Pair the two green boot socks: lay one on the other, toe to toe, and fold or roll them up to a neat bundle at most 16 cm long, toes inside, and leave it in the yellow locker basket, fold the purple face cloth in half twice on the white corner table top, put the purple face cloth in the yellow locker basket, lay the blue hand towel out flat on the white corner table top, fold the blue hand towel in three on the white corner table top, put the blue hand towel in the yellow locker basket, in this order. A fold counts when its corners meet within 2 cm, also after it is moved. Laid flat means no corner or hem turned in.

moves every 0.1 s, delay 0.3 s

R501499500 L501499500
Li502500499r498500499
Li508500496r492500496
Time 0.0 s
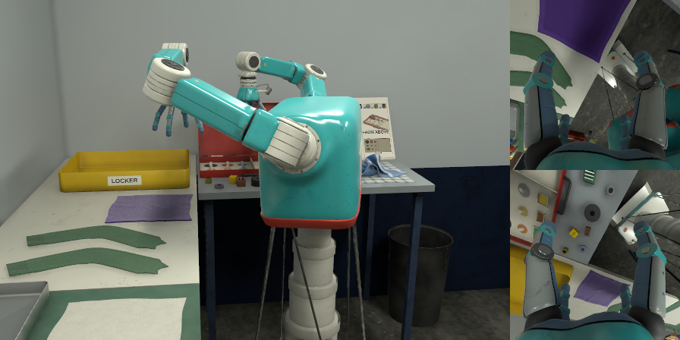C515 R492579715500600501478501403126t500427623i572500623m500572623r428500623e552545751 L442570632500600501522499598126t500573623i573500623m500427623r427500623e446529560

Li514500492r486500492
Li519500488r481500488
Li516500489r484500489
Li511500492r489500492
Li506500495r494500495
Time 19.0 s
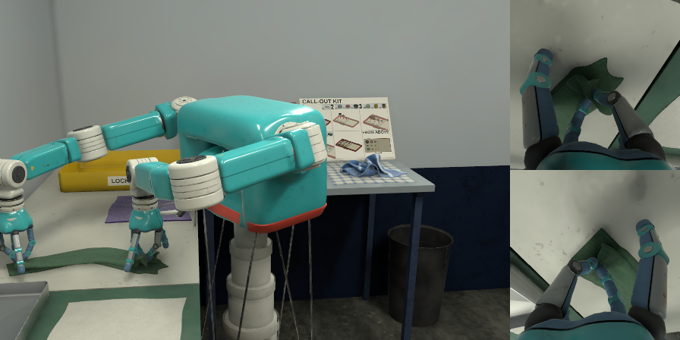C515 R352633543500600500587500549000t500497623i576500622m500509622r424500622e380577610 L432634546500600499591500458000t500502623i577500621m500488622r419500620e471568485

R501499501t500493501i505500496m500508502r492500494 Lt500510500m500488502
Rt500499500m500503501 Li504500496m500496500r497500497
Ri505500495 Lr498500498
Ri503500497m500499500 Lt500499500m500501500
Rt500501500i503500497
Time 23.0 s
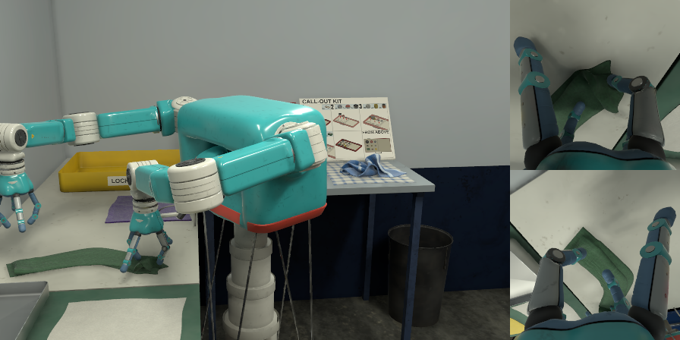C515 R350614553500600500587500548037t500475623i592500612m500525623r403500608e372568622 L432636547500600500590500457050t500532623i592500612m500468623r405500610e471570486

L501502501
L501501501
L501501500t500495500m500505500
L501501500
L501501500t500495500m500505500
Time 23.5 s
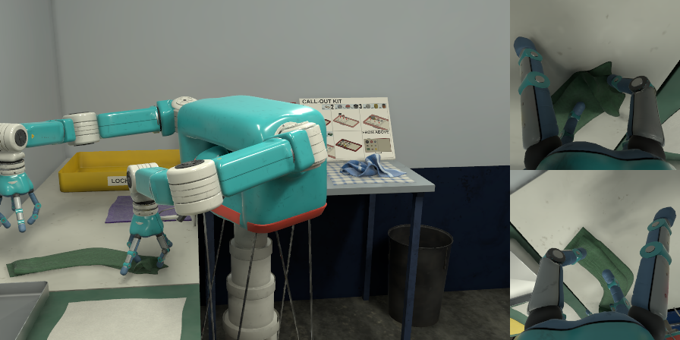C515 R350614553500600500587500548037t500475623i592500612m500525623r403500608e372568622 L432637547500600500590500457050t500532623i592500612m500468623r405500610e470571486

Lt500495500m500505500
L501501500t500495500m500505500
Lt500495500
L501502500t500495500m500504501
Lt500495500m500504501
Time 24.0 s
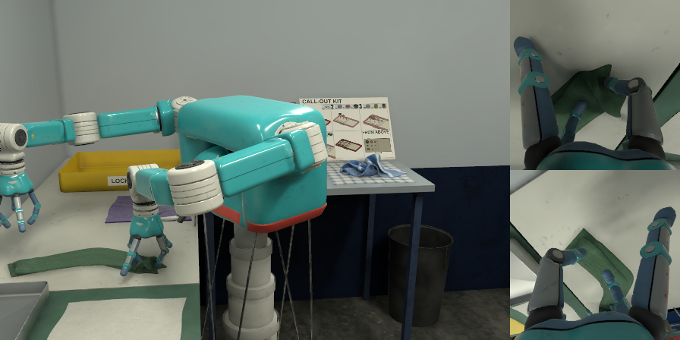C515 R350614553500600500587500548037t500475623i592500612m500525623r403500608e372568622 L432638547500600500590500457040t500526623i592500612m500473623r405500610e470571486

Lt500495500r499500499
L502501500t500495500m500504501
Lt500495500m500504501
Lt500495500m500504501
Lt500495500m500504500
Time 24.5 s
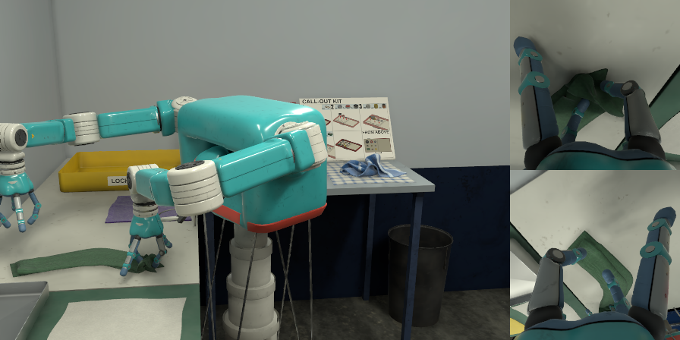C515 R350614553500600500587500548037t500475623i592500612m500525623r403500608e372568622 L432638547499600500590501457026t500519623i592500612m500479623r405500610e470571486

Lt500495500m500504500
Lt500495500m500504501r498500498
Lt500495500m500504501
Lt500494500m500504501
L501502500t500494499
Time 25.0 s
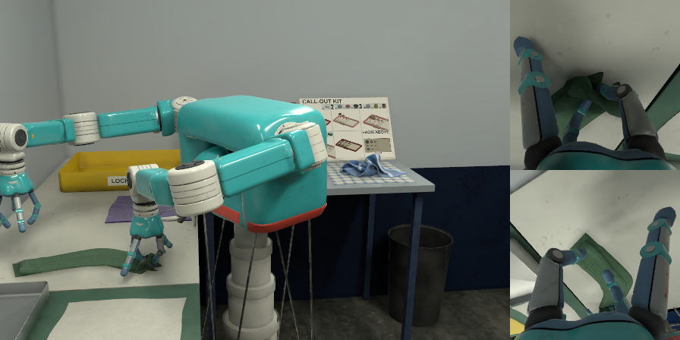C515 R350614553500600500587500548037t500475623i592500612m500525623r403500608e372568622 L432638547500600500590500457013t500512623i592500612m500485622r406500610e470571486

L501502500t500493499m500499500
Lt500492496m500509496
L501501500t500481487i502500499m500526483r500500499
L501501500t500473476i499500501m500538468r503500502
Lt500471474i496500503m500540462r505500504
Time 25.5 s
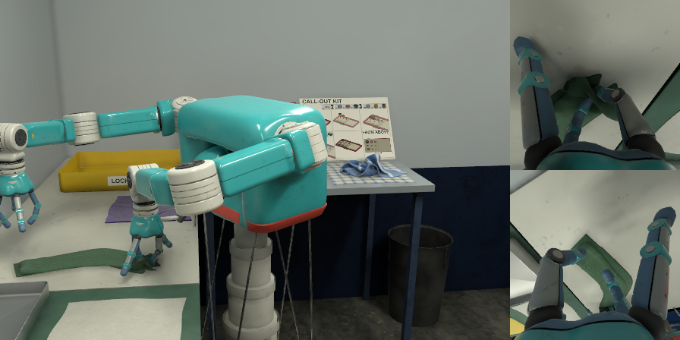C515 R351614553500600500587500548037t500475623i592500612m500525623r403500608e372568622 L432638547500600500590500457006t500506625i592500612m500487623r406500611e470571486

Li494500504r505500503
Li494500504r503500502
Li494500504r502500501
Li494500504
L501500500i494500503
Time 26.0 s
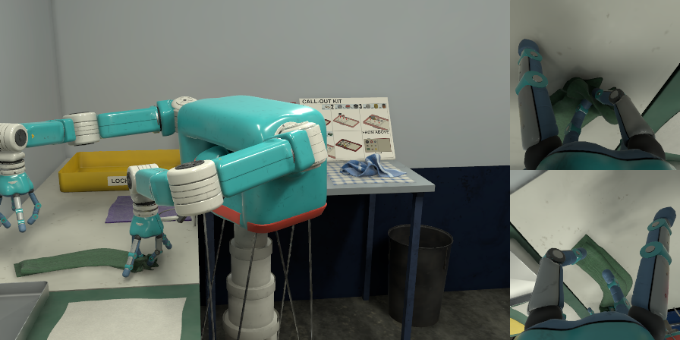C515 R351614553500600500587500548037t500475623i592500612m500525623r403500608e372568622 L432638547500600500590500457001t500503622i588500615m500488623r414500617e470571486

L499495500500500500500i495500503
L497490501i496500502r497500498
L495482502i496500502
R501498501 L493477502t500474476
L493480502
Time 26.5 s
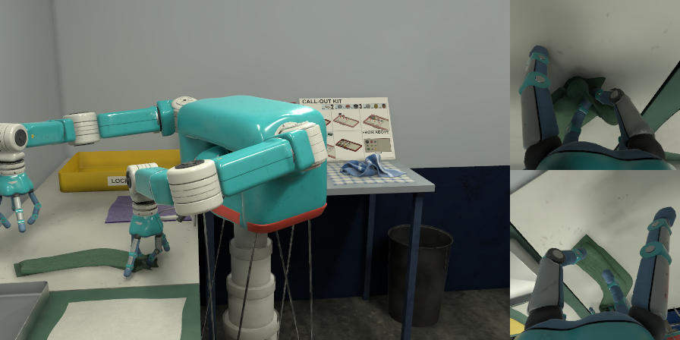C515 R350614553500600500587500548037t500475623i592500612m500525623r403500608e372568622 L432637547500600500590500457001t500503622i580500620m500488623r419500620e470571486

R501499501500501500500 L496486501i498500501
L498492501i498500501
hold
hold
hold
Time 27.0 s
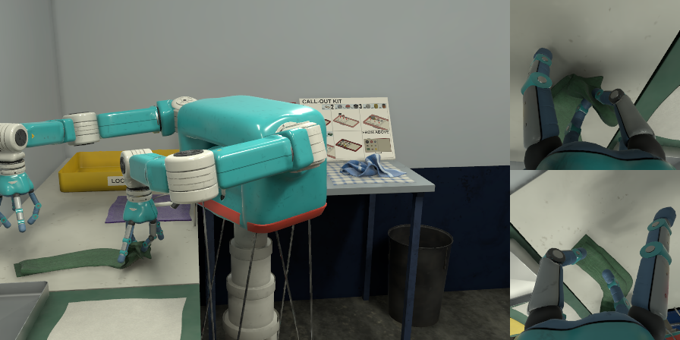C515 R351614554500600500588500548037t500475623i592500612m500525623r403500608e372568622 L429628547500600500590500457001t500503622i577500621m500488623r419500620e469566487

L496495502501498500500
L489490504501495500500
L479484506500491500500
L470481508499487500500
L463481509500483500500
L460486510500480500500
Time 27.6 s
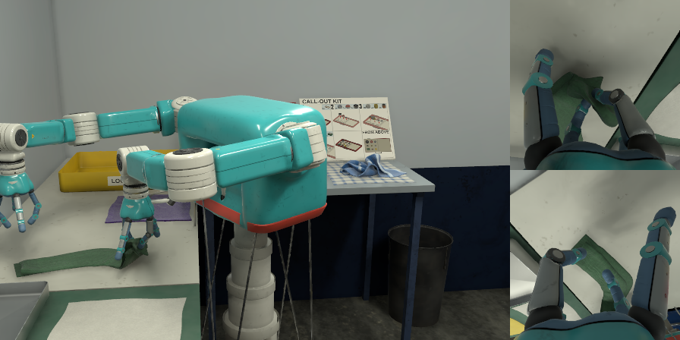C515 R351614554500600500588500548037t500475623i592500612m500525623r403500608e372568622 L426626548500600501592501460001t500503622i576500622m500488623r418500620e468565489

R501498500 L459495510500478500500
L459503510500479501500t500474477
L464512509500483501500
L470518508500487501500
L477520505500493502500
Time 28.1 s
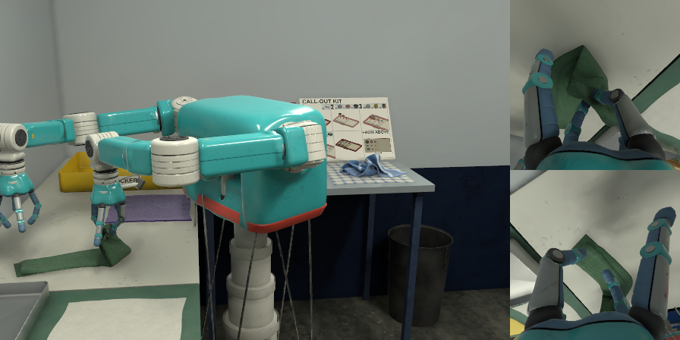C515 R351614554500600500588500548037t500475623i592500612m500525623r403500608e372568622 L406619553501600501600499492001t500502621i576500622m500488623r418500620e458562502

L484518504
L491513502500500502500
L495508502t500475477m500540463r496500498
L498503501t500484486i505500497m500531475
Lt500505498i514500492m500509493r492500494
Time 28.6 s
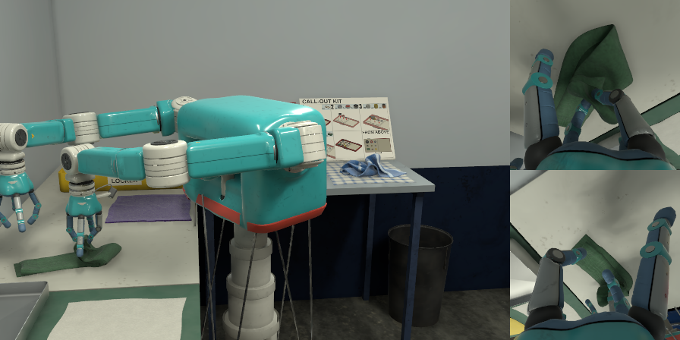C515 R351614553500600500588500548037t500475623i592500612m500525623r403500608e372568622 L391629556499600501599501511001t500502621i576500622m500488623r418500619e452567516

Lt500520502i515500491m500490500r488500491
Lt500522502m500486501
Lt500521502i510500492m500482503r493500494
Lt500508501m500491502
Lt500501500m500497500
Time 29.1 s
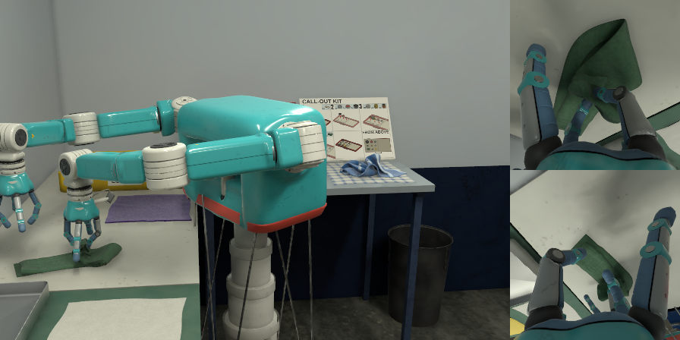C515 R351614553500600500588500548037t500475623i592500612m500525623r403500608e372568622 L390631556498600501599502511005t500509621i586500616m500490620r411500615e452569517

Lt500497500r499500499
Lm500501500
hold
hold
hold
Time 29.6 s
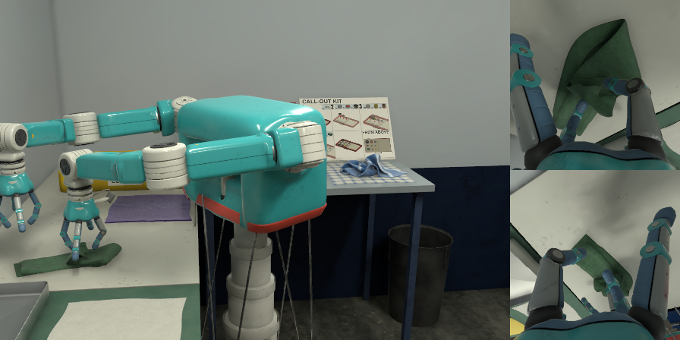C515 R351614553500600500588500548037t500475623i592500612m500525623r403500608e372568622 L390631556498600501599502511036t500525623i596500609m500475623r404500609e452569517

R501498500 L502494499
R501499499 L505488497t500496500m500505500
R502499497 L512483492t500495500
R503500495 L521482486t500497499m500505498
R504502494 L532485479t500488494i497500503m500518491r503500502
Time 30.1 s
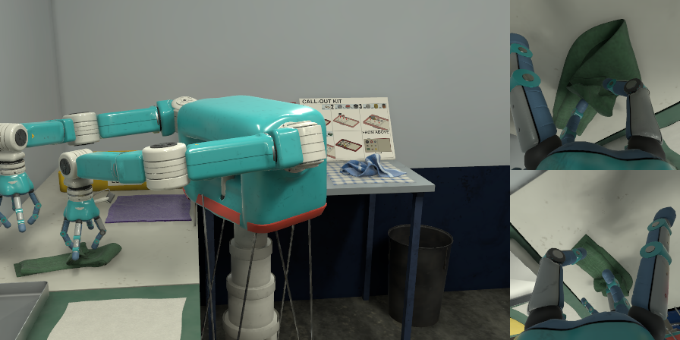C515 R351614553500600500588500548037t500475623i592500612m500525623r403500608e372568622 L390630556498600501599502511035t500524623i596500609m500476623r404500609e452568517

R504504494 L540489473t500496499i500500501m500507498r499500500
R504504493 L543489470500500499500t500491496i496500503m500514494r503500503
R504504492 L545486469t500489494i495500504m500516491r504500503
R504504492500499501500 L546482469t500505503i502500498m500491504r499500499
R505504493 L545479470499500499500i504500497
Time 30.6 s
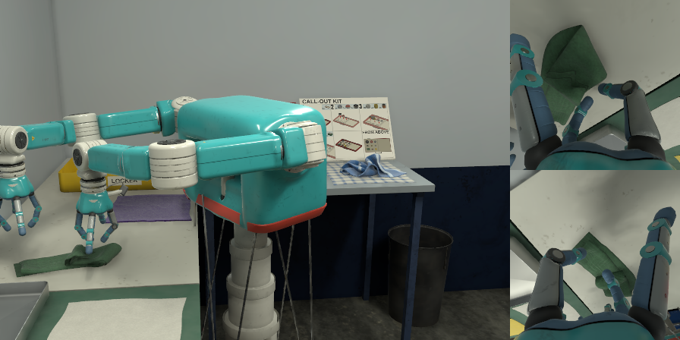C515 R352615551500600500588500548037t500475623i592500612m500525623r403500608e374569620 L403623547497600501599503511011t500514620i595500609m500489619r406500610e459563500

R505503492 L544479471i504500497
R504503492 L544479470i503500497
R504503492 L544479469500500498500i503500497
R504504492 L544479470t500501500
R504504493 L543479472i502500498
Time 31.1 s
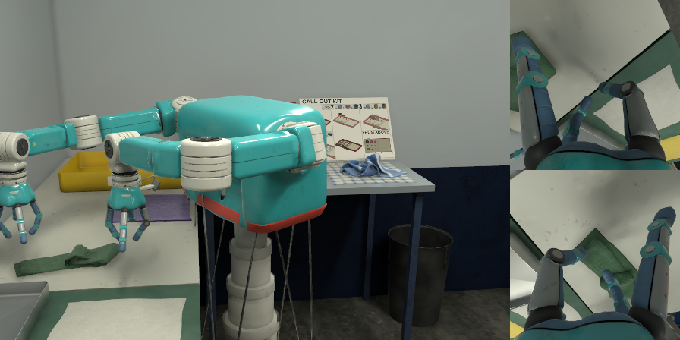C515 R354618546500600500587500548037t500475623i592500612m500525623r403500608e376570615 L427614530498600500599502511020t500517623i593500611m500484622r405500609e479557478

R504503493 L540481473
R503501495 L530485479
R503500497 L519490487i502500498
R501500499 L509495495i502500498
Li504500496
